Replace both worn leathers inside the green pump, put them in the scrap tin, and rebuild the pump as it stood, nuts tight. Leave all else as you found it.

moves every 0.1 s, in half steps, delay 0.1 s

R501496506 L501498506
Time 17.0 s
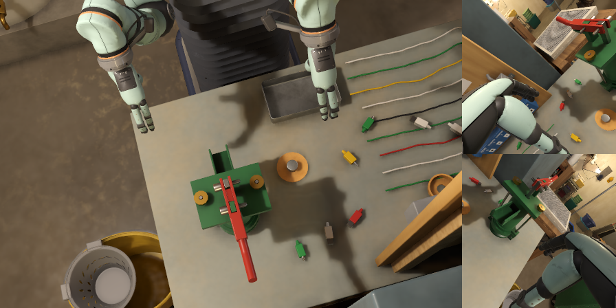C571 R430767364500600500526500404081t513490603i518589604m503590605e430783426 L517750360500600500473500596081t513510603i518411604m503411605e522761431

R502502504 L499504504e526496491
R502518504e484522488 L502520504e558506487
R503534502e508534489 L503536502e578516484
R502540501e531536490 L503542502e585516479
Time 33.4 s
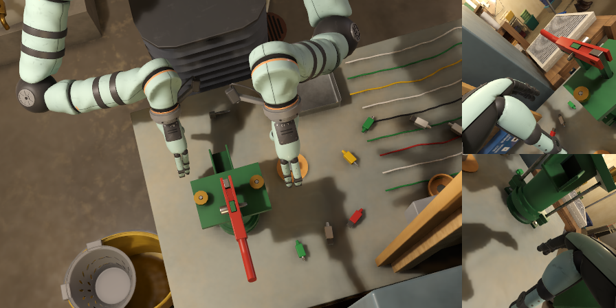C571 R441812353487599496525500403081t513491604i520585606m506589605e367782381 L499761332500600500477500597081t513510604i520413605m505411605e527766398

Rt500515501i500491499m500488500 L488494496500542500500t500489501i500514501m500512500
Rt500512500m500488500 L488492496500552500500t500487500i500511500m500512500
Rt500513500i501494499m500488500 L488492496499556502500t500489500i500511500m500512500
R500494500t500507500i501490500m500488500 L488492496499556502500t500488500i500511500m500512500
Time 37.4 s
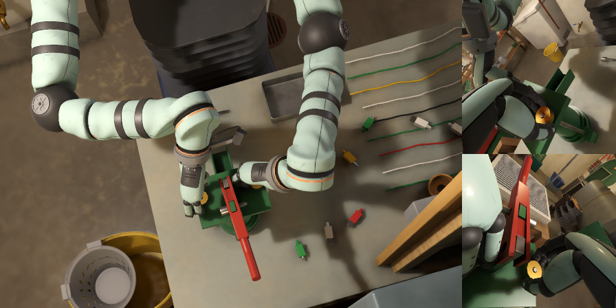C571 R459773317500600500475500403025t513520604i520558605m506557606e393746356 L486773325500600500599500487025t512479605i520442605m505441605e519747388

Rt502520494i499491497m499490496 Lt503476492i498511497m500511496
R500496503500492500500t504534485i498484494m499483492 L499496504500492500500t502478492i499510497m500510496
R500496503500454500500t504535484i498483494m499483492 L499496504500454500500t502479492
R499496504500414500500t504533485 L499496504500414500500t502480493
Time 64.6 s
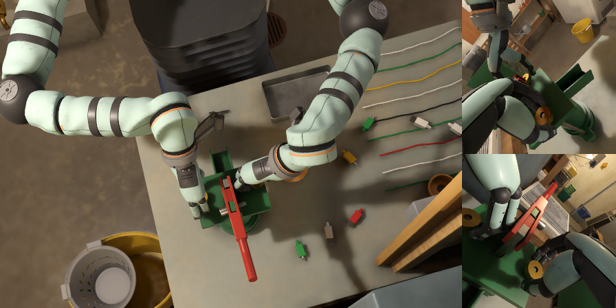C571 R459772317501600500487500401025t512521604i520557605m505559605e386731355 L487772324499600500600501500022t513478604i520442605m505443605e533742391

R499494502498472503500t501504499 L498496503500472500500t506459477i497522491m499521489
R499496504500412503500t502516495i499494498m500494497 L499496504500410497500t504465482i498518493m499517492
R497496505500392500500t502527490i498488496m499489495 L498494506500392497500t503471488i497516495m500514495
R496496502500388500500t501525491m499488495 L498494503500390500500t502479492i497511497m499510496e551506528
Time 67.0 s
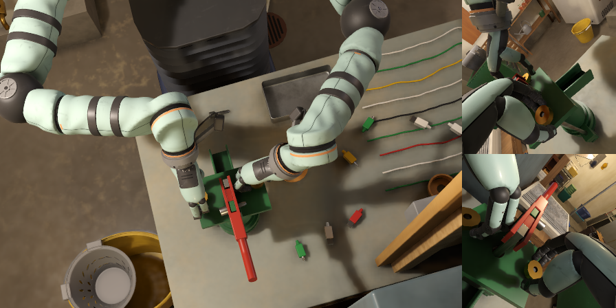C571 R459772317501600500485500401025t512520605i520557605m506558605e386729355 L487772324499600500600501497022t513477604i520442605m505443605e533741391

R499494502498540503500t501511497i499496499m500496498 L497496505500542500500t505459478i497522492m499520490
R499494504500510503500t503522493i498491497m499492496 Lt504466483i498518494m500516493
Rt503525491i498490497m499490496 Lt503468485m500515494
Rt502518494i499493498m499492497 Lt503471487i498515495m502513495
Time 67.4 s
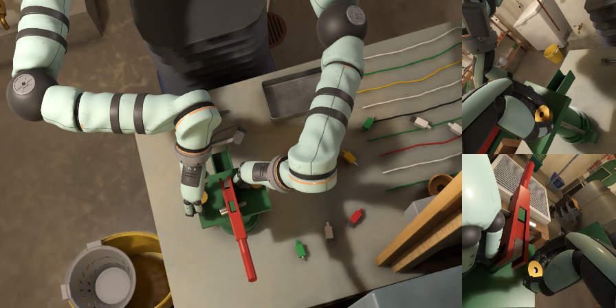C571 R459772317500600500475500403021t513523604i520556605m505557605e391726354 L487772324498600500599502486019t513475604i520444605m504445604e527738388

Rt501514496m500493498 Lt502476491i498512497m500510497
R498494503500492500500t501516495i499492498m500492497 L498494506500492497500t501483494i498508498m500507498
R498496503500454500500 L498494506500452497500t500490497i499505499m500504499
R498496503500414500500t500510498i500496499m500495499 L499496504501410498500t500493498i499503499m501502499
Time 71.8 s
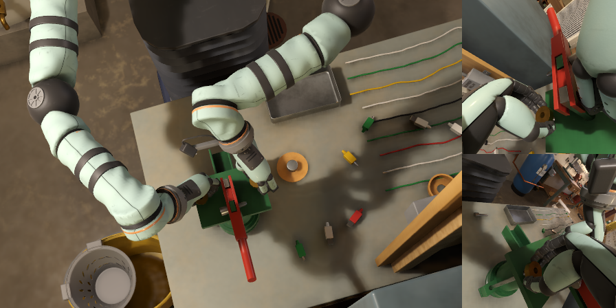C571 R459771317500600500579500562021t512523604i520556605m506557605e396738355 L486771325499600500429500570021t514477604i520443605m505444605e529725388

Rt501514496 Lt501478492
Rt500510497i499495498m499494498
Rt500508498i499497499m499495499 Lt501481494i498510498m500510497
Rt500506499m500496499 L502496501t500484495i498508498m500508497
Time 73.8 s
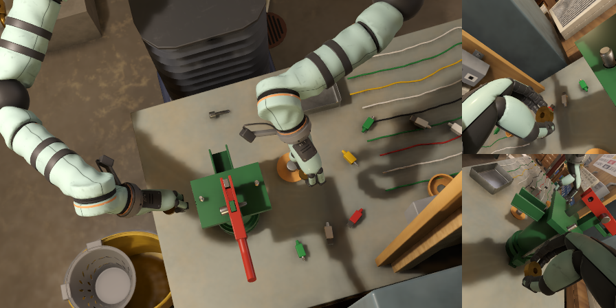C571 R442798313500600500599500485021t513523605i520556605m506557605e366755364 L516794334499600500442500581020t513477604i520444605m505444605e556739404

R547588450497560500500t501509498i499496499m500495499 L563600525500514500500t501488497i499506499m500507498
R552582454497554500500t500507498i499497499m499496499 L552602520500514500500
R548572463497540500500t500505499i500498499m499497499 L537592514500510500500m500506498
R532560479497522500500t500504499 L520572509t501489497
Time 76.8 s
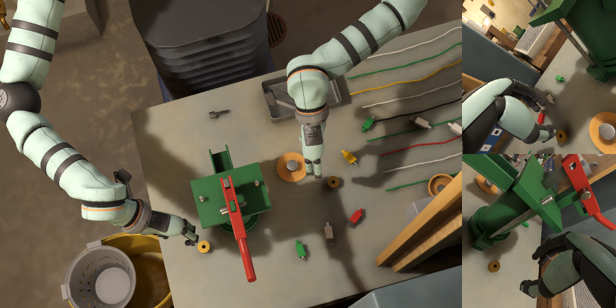C571 R445782301502598478600497494035t513516605i520563605m505563605e370750361 L511791342509599493501507600034t513483605i520437606m506437606e566738414

R532380517480452503500 L441424500496560488500
R550390516483462503500 L439426496495560487500
R567400513487472501500 L438426491494560488500
R584416510493484500500 L440426485495560489500
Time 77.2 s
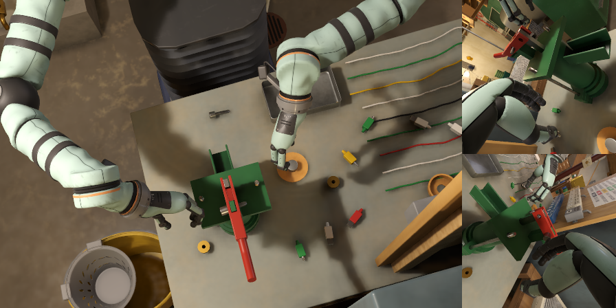C571 R457756304508594467597500524035t513516605i520563605m505563605e378738357 L496774340514597482550509586035t513484604i520437606m506437606e564730410

R596432506 L441426480495560489500
R591464503 L441428476495558489500
R576496500 L442432471495558489500
R548520497 L442436464494560488500
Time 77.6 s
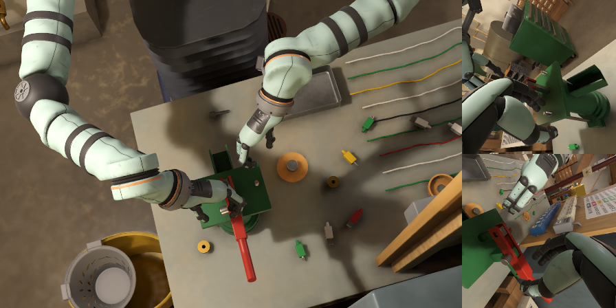C571 R474751304509594467597500526035t513516605i520563605m505563605e396731354 L485760335512596475580506560035t513484604i520437606m506437605e557722403

R523532499 L444442458494556488500
R506524502 L450458453494544491500
L456476455496532495500
L473502469498518496500
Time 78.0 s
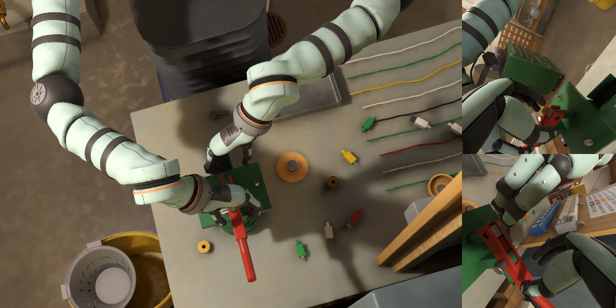C571 R477756303509594467597500525035t513516605i520563605m505563605e399734355 L474752324509594468596501529035t513484604i520437606m506437605e543721394

L489520485497508498500
L499516494
L502504501
hold
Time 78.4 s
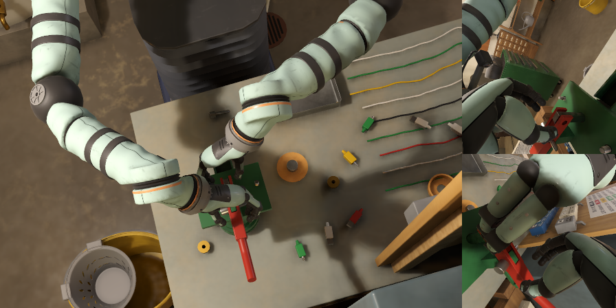C571 R477756303509594467597500525035t513516605i520563605m505563605e399734355 L473755321508594467597501526035t513484604i520437606m506437605e541724393

hold
R499498502
hold
R500506503 L500506503
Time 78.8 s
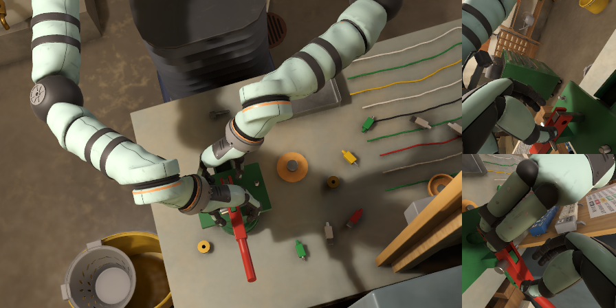C571 R477756303509594467597500525035t513516605i520563605m505563605e399734355 L473755321508594467597501526035t513484604i520437606m506437605e541724393

R500522503500500503500 L500522503501502498500
R499532502t500505500i500495500m500496501 L499532502t500495500i500506500m500506500
R499532502 L499532502500502500500
R499522504t500505500m500496500 L500522503t500495500i500506500
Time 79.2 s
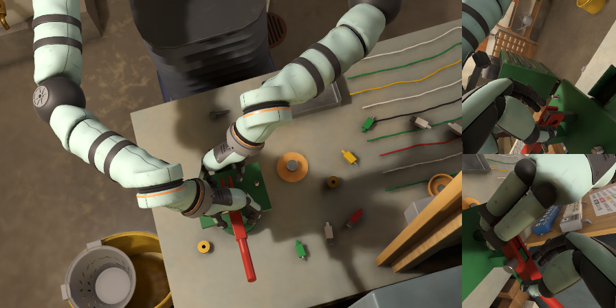C571 R477763303508594467597501525028t513519605i520559605m505560606e399737355 L473762321508594467597500524027t513481604i520442606m506441606e541728393

R499510504t500505500i500495500m500495500 L499510504t500496500i500506500m500506500
Rt500505500i500495500m500494500 Lt500496500i500506500m500506500
Rt500505500 Lt500496500i500506500m500506500
Rt500505500m500495500 Lt500496500i500505500m500506500
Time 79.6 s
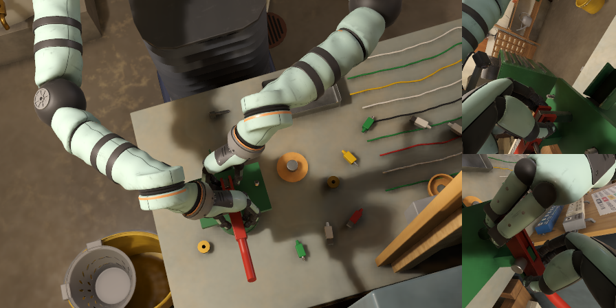C571 R477764303508594467597501525020t513523605i520555605m505555606e398739355 L473763322508594467597500524018t513477605i520446606m506446606e541729393

Rt500501500i500499500m500499500 Lt500498500i500501499m500500499
Rt502522492i498489497m500489495 Lt502480493i498512496m499511495
R500498503500502500500t505540477i497478491m499479489 Lt505461478i496522490m498520488
Rt508549461i495471485m499473482 Lt509451463i495529484m498527482
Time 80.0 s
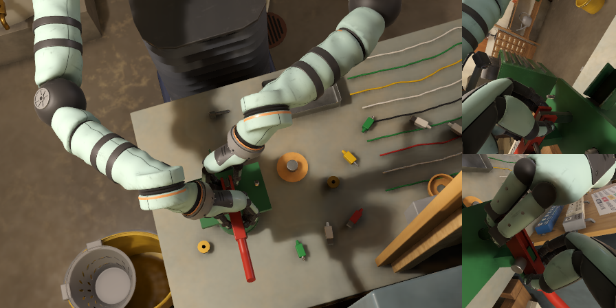C571 R477764303508594467597501525015t513526604i521554605m506554605e398739355 L473763321508594467597500524013t513473604i520448606m506448605e541729393

R499496504500500500500t508547462m498474483 Lt508454465i494529484
Rt508548461i491472485m497472483 Li493530483m496528482
hold
Ri494471485m498473484 Li494531482
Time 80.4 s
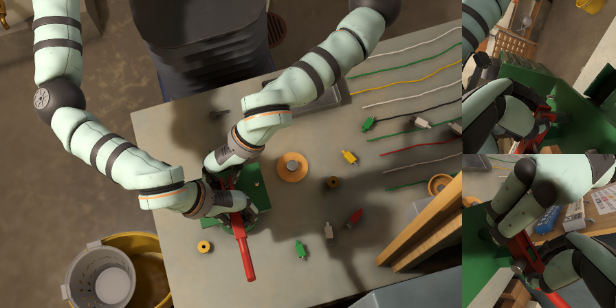C571 R477764303508594467597500525014t513527604i521553605m505553605e398739355 L473763322508594467597500524011t513471603i520448606m506447605e541729393

L502498501
hold
hold
R500476503 L502478501
R500454503 L502456501
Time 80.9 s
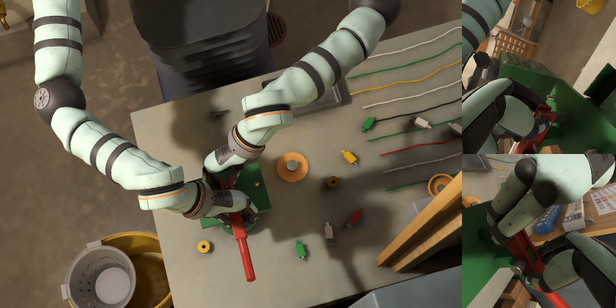C571 R477762303508594468597500525014t514526604i521553605m506553605e399738355 L473761321508594467597500524011t513471603i520448606m506447606e541728393

R499434504 L500436503t508457467m497529480
R500422507 L500424507
R500420510 L501422508
R501416508 L503422507
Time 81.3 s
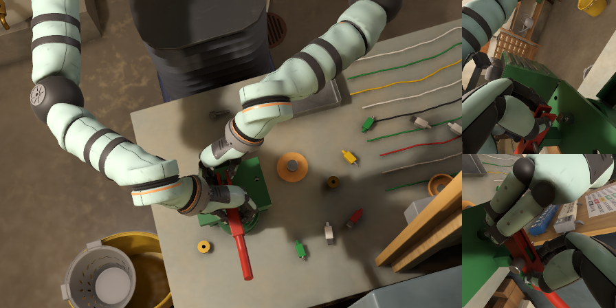C571 R477750303508594467597500525014t514526604i521553605m506553605e400730355 L473749321508594467597500524011t513471603i520448606m506447606e540721393

R500420507 L501420506
R496428509 L497424508
R488444524 L489442522e494464505
R478464541 L481464541e504472508
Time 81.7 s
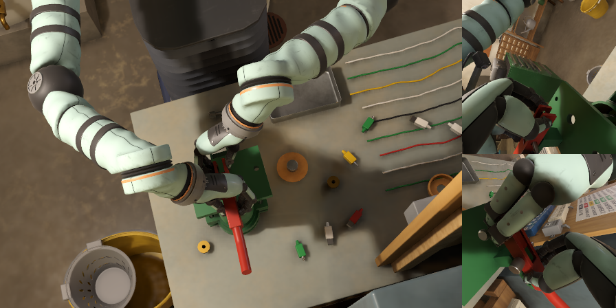C571 R476735305508594467597500525014t514526604i521553605m506553605e401722355 L472735324508594467597501524011t513471603i520448606m506447606e538713393

R468492563e439512496 L469492561e512490511
R458518578e420526500 L459516576e516500509
R451538583e415536506 L452534581e514504508
R450548582e420540512 L452548581e508508503
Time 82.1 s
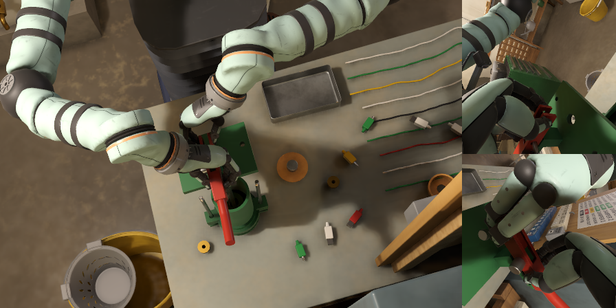C571 R467742321508594466597500525014t514526604i521553605m506553605e383727355 L462741339508594466597500524011t513471603i520448606m506447606e543711396

R452558579e425542516 L455558578e501516498
R454564575e429542521 L455564574e495520494
R455568571e434542524 L456568569e488526489
R454570565e438542529 L456570567e482530485
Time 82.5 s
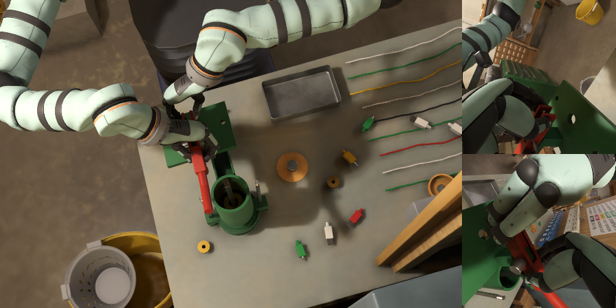C571 R458755334509594466597500524014t514526604i521553605m506553605e367737360 L454754353508594467597500524011t513471603i520448606m506447606e542716395

R453576563e441544532 L456576562t508458468m497530479e475538483
R455576557e446544535 L457580558e469546481
R457580551e451546539 L459582552e467558481
R461584546e453546543 L461586546e464566485
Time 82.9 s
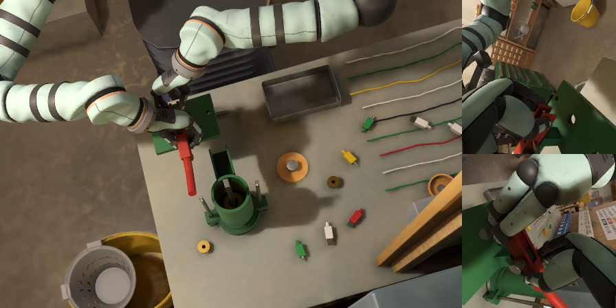C571 R448773346509594467597500525014t514526604i520553605m506553605e354747369 L444773364508594467597500524011t513471603i520448606m506447606e536726391

R464590538e460548543 L464590538500500500500e464574489
R465592529e467550543 L468592529e466578496
R472592519500502503500e478550541 L473594520e470578501
R480586511e490546535 L482588512e477570508
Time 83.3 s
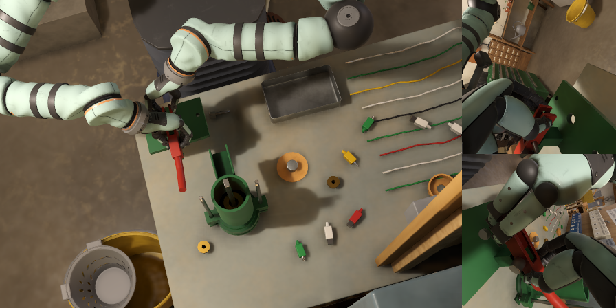C571 R441795352508594467597500524014t514526604i520553605m506553605e346759379 L436794370508594467597500524011t513471603i520448606m506447606e529743390

R491570506e497538525 L491570506
R497552505e504530515 L499550504
R499534504e506522509 L501536506
R500530503t505543473i496478490m498479489e505516506 L500530503t506465480i495525488m498524486
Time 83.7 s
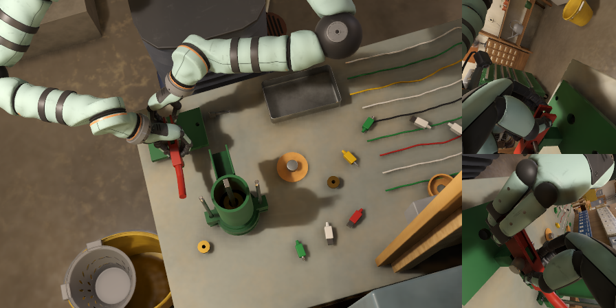C571 R439810352508594467597500524014t514526604i520553605m506553605e346766384 L435809370507594467597501524011t513471603i520448606m506447606e527753392

R502516501t501516495i499492498m499492497 L502516501t502487495i498509497m499509496
R500502503t500499500i500501500m500501500 L502504504t500501500i500499500m500499500
R500498503 L502500504t500501500i499499500
Rt500499500i500502500m500502500 Lt501501500i500498500m500499500
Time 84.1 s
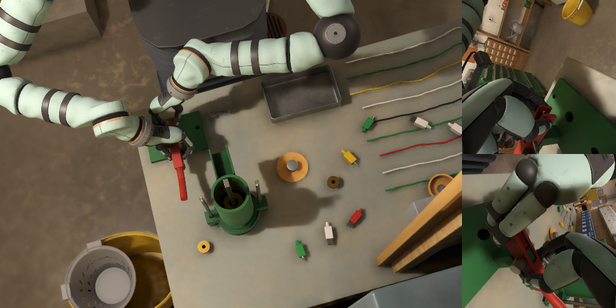C571 R439811352508594467597500524019t514524605i521555606m506554606e346767384 L435811371508594467597500524016t513474603i521446606m506445606e527755393

Rt500499499i500502499m500502499 Lt500501500i500498500m500498500
Rt500494499i500505499m500505499 Lt500504499i500495499m500495499
Rt500490499i500510500m500510500 Lt500510500i499492499m500491499
Rt499492500i500508501m500507501 Lt500511501i499494499m500493499
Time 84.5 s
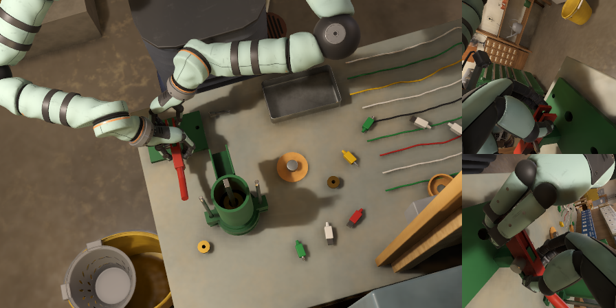C571 R439811352507594467597501524032t514517604i521562605m506561605e346767384 L435811370508594467597500524028t513480603i520440605m506439605e526755392

Rt499496500i499503500m500503500 Lt500507501m500497500
R500484503t499500500i499499500 L500484503t500502501i500499500
R500462503 L500464503
R502446497503502500500t500495500i500505500m500506500 L504440501498500499500i500499500
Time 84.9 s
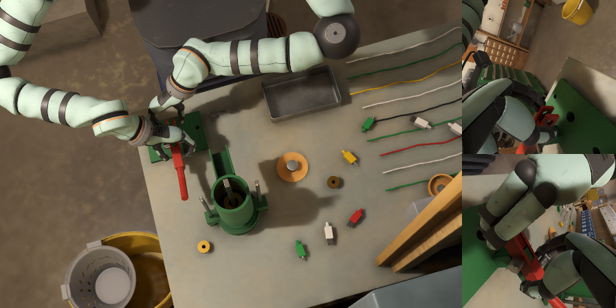C571 R439806352507594467597501524035t513515604i520563605m506563605e346765383 L435806370508594467597500524034t513484604i520438605m506438605e527753392

R504438491511506498500t500490500i500511500m500511500 L510420497492500497500t500488498i500505499m499505498
R504440476524516497500 L520410485482500495500t500498500i500502500m499503500
R504450459538526495500 L535406471469500493500t500491499i500504500m499505499
R506460446545532495500 L548408460460500491500t502480494i499510498m500510497
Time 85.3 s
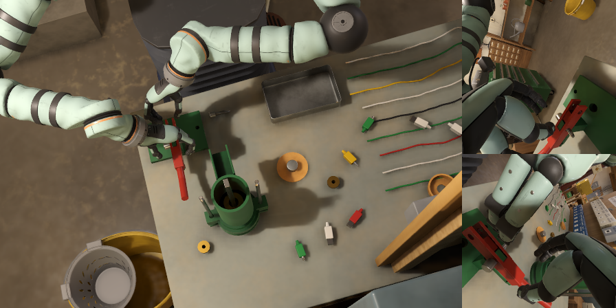C571 R440796347507598483599495512054t513507604i520573605m506573605e347757377 L440789366511588454597500524025t513479604i520440605m505441605e530740390

R511464439548534495500 L558412453456498489500t500498500i500501500m500501500
R510468436547534492500 L561418448455498488500t499507501i500498500m500497501
R512470435547534492500 L564422444455498488500i501494501
R513470433546534493500 L565428438455498488500e548466522
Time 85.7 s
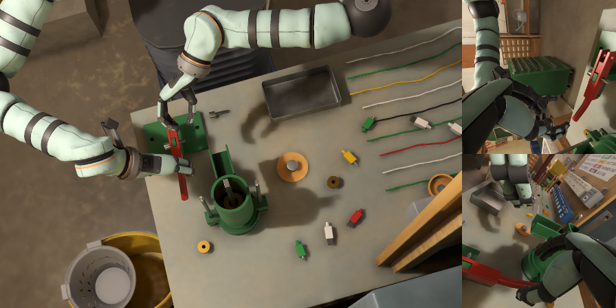C571 R442789332513597522598491480056t513506604i520573605m506573605e355753370 L455768351519564425597500525025t512479604i520441605m505441605e540730393

R513470433546532493500 L566436434455500488500i500499501
R513470433546532493500 L563450432459500488500
R514470432545532495500 L558472428465498490500
R513474440535526495500 L545492436473498493500
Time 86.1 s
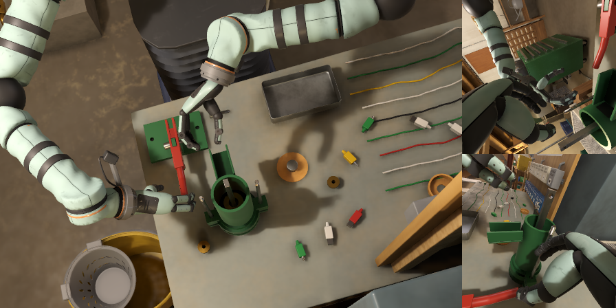C571 R445783319525584548591497458056t513506604i520573605m506573605e366750363 L466759337523541412597500525028t512481604i520440606m505441605e549728398

R511476454521518498500 L528508454485500497500
R506482470508510499500 L514512473494500498500
R502490490 L506504492
R499496502499500502500
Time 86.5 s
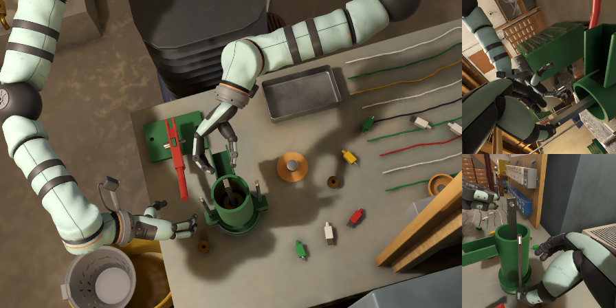C571 R447780311531578554587500450056t513506604i520573605m506573605e373748360 L471761329524535409597499526028t512481604i520440606m505441605e550731398

R499496504
L500498503
L503504492e498500499
L505516479499500502500e497508498
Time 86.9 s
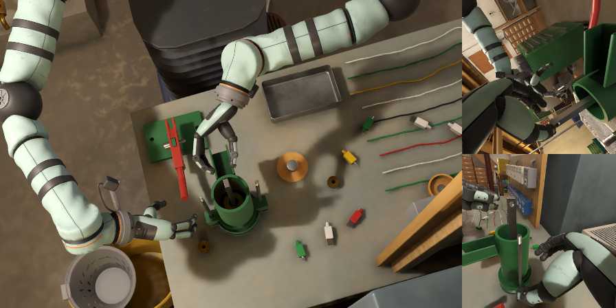C571 R446780311530579554587501450056t513506604i520573605m506573605e373748360 L471762329524535409597500526028t512481604i520440606m505441605e550731398

L508522471t500496500i500506499m500504500
L510522472
L507516480t500496500i500506500m500504500
R500496503 L503506492t500496500i500504500m500504500
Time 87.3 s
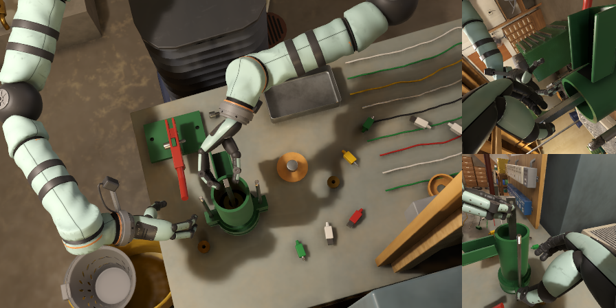C571 R446780311530579554587501450056t513506604i520573605m506573605e373748360 L472767322524534409597500526020t512477604i520446605m505444605e549734398

Li500504500m500504500
L500496503t500497500i500505500m500504500
Lt500497500i500504500m500505500
Lt500497500i500504500m500505500
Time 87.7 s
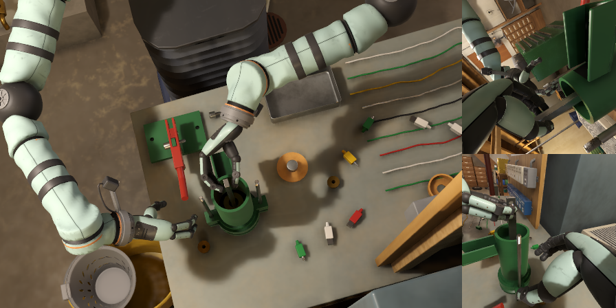C571 R446780311530579554587501450056t513506604i520573605m506573605e373748360 L472767322524534409597500526012t512474604i520451605m505449605e549734398

Lt500497500i500505500m500505500
Lt500497500i500505500m500505500
Lt500496500i500499500m500501500
Lt501491498i499505498m500504498
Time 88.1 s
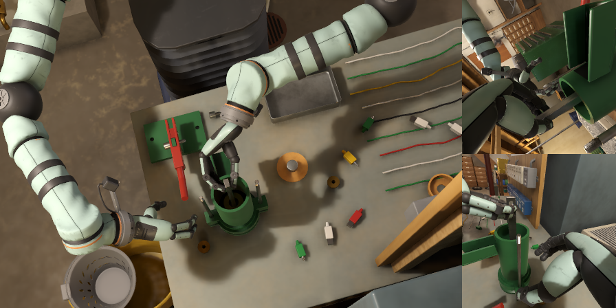C571 R446780311530579554587501450056t513506604i520573605m506573605e373748360 L472767322524534409597500526007t513472605i520453606m505453606e549734398

Lt504473487i497514493m499512492
Lt507460473i495523487m498521486
Lt507458469i494524486m499522485
R495500514 Lt507458469i493525486m500523485
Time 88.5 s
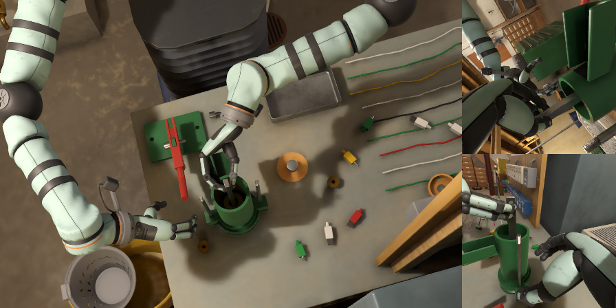C571 R446780312530579554587501450056t513506604i520573605m506573605e373748360 L472767322524534409597500526002t513469603i520454605m505454604e549734398

R485506528 L499492504
R473516549 L499482504
R460526570 L500468503i494526485
R464532590 L500454503
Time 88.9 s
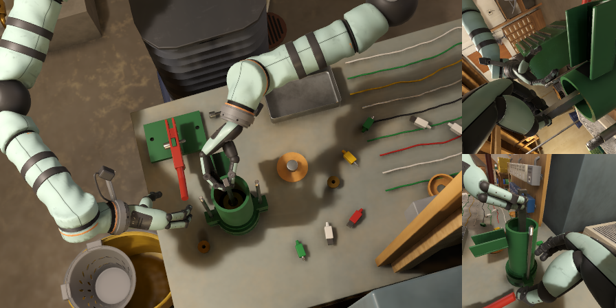C571 R440785323530579553587501450056t513506604i520573605m506573605e361751365 L472763322524535409597500526002t514468603i520453606m505454605e549732398

R480534605 L499438504
R503534610 L501426506e497444500
R525534610 L502418504e498434503
R540530604 L502412504e498434506
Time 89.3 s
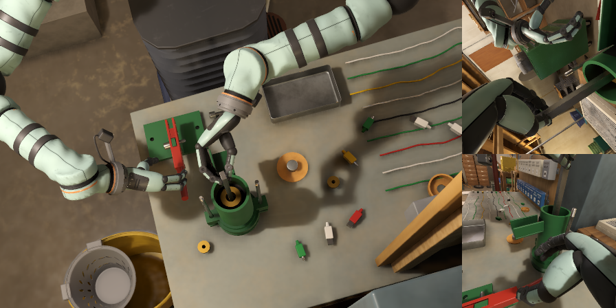C571 R442793346530579553587501450056t513506604i520574605m506573605e349755375 L472748322524534409597500525002t514468603i520453606m505454605e550721398

R548524592 L502408504e496432509
R544518577498500499500 L505404503500502500500t506460471i493527484m498523484e500428517
R532514559498500499500e503510502 L510398507500504500500e504428525
R518508537e507512500 L520398514499510502500e515432538
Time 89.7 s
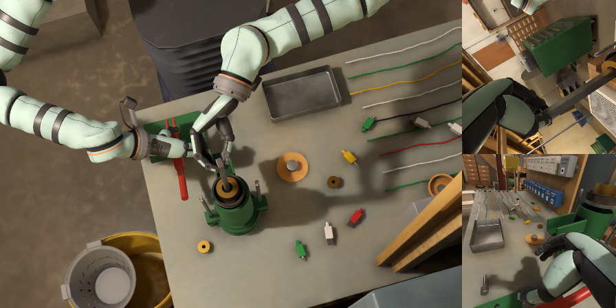C571 R449797360530580553587500450056t513506604i520574605m506573605e348758377 L473730322522535409597500524002t515468603i521453606m505454605e550705402

R508500516e506510499 L531398519498518499500
Re504504498 L539404525498524499500
R502496504 L546412532500526500500
L548436546500526500500
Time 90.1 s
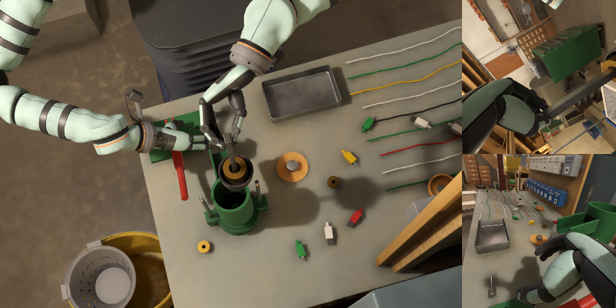C571 R451798361530579553587500450056t513506604i520574605m506573605e349759377 L482709328505534406600499505002t515468603i521453606m505454605e556690416

L546466564499526502500
L537506570499526502500
L520544568500526500500
L507572563502528501500
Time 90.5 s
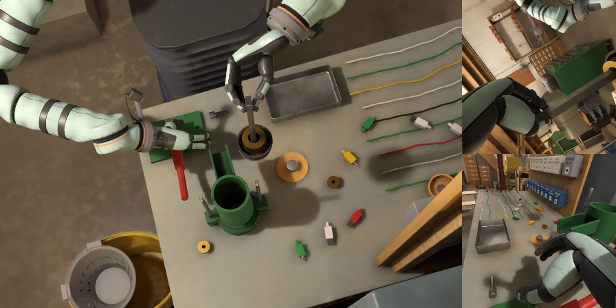C571 R451798362530579553587500450056t513506604i520574605m506573605e349759377 L488713342486533407599500486002t515468603i521454606m505454605e566689431

L497588559502530501500
L491596557501532498500
L487596557501532498500t504460471i493526484
L482596556500532500500e522618496
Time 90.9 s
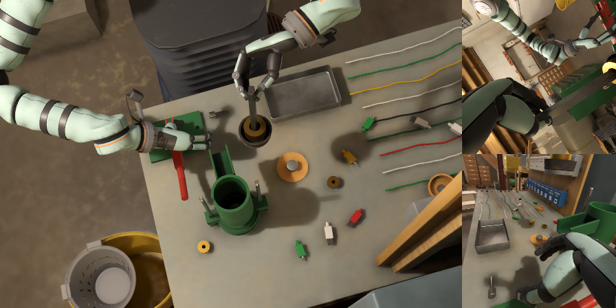C571 R451798361530579553587500450056t513506604i520574605m506573605e349759377 L486734354466534412593500464002t514468603i521454606m505454605e576713431

L481598555500532500500e516616502
L480598552500530500500e506608502
L481598548500524500500e501596506
L479598544500516500500e497580508
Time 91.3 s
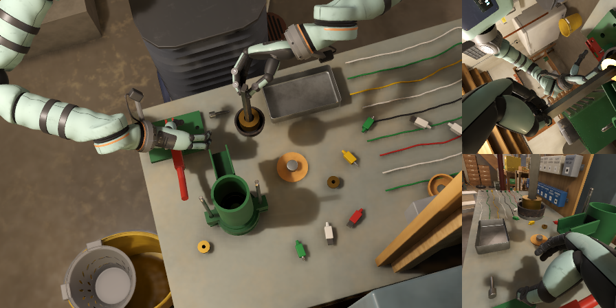C571 R451798362530579553587500450056t513506604i520574605m506573605e349759377 L481756365450533420584500446002t514468603i520454606m505454605e578735433

L478594541e496564509
L481586538e495554511
L485578531e493550510
L489566522e491544509
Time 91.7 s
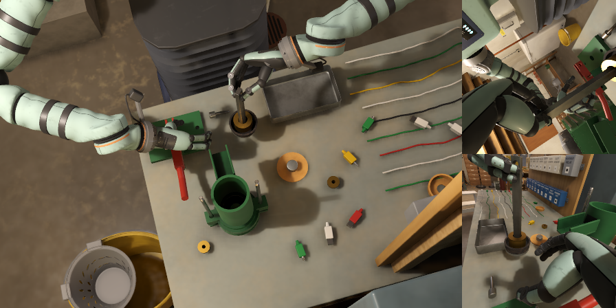C571 R451798362530579553587500450056t513506604i520574605m506573605e349759377 L478773371448533421584500445002t514468603i520453606m505454605e577748435

L494554513e491542509
L498538506e491532506
L499524504e493522503
L500512503e494514501
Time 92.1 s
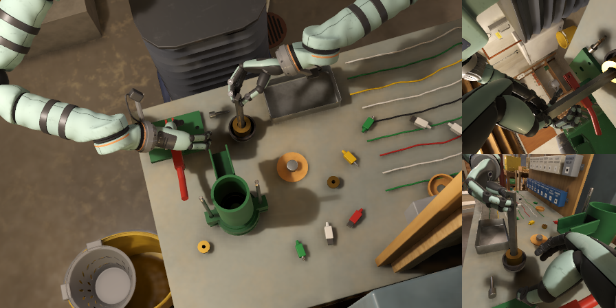C571 R451798362530579553587500450056t513506604i520574605m506573605e349759377 L477784372448533421583500445002t514468603i520454606m505454605e575755437

L500504503e497508500
L499500502t500477489i497514494m499512493e497502498
L499500502t499500500i500501500m500501500e497502498
Lt500501500i500499500m500499500e498502499
